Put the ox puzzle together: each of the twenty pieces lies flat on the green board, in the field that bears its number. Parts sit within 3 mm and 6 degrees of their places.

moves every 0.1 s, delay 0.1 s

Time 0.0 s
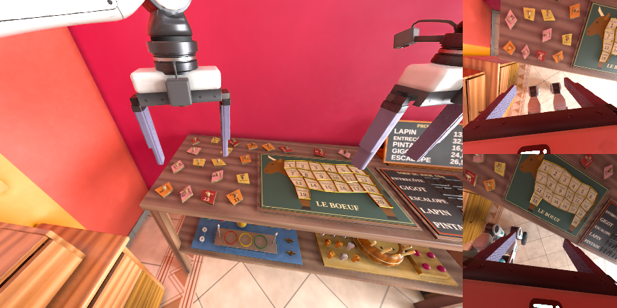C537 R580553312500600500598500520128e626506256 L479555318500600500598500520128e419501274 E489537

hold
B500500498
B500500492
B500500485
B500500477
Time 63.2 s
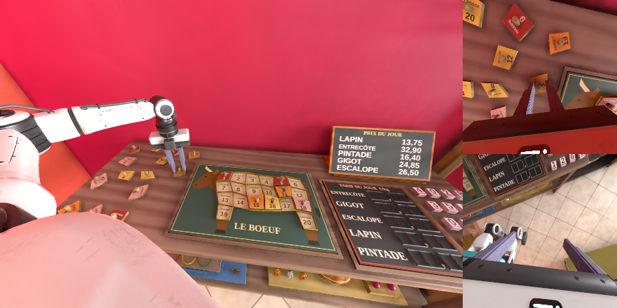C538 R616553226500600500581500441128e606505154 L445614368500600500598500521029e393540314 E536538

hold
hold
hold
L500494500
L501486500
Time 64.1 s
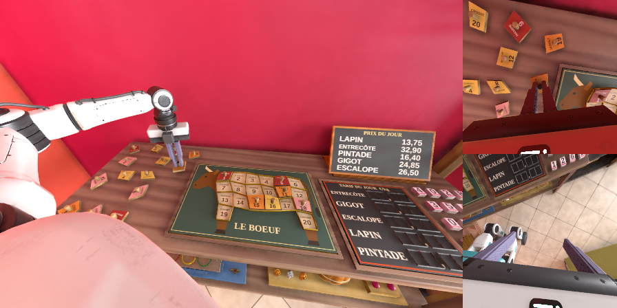C538 R616553226500600500581500441128e606505154 L446607367501600500598499518012e393539314 E536538

L530484486500530500500
L535492483500536500500e515493511
L537497482500538500500
L538499483500538500500
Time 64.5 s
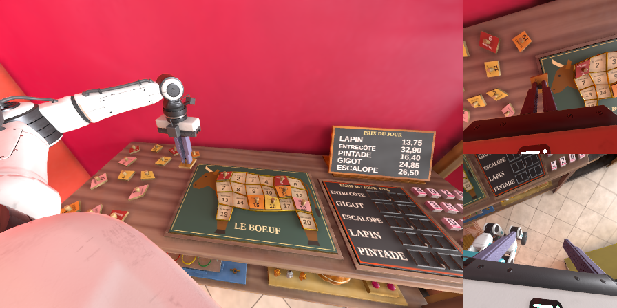C538 R616553226500600500581500441128e606505154 L457598362500600500598500478012e398537318 E536538

L538502482499539500500
L538503482499539500500
L537506482500538499500
L536510483500537499500
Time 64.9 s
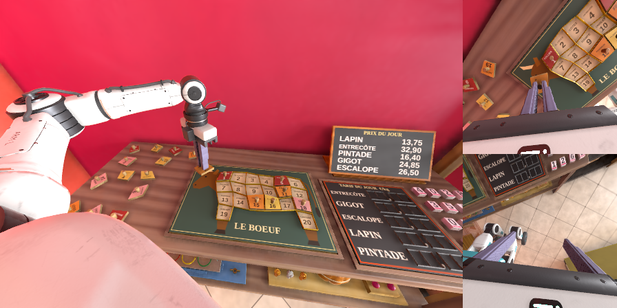C538 R616553226500600500581500441128e606505154 L476598353499600499563500423012e407535325 E536538

L532512485500532499500
L526512487500526500500e519499509
L517510491500518500500
L510507495500511500500
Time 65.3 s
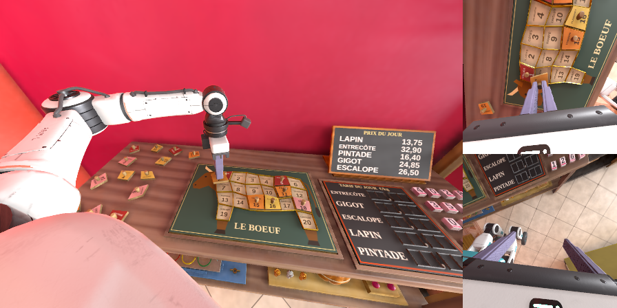C538 R616553226500600500581500441128e606505154 L490603347499600500520500402012e417536330 E536538

L504504498499505499500
L501501500
hold
hold
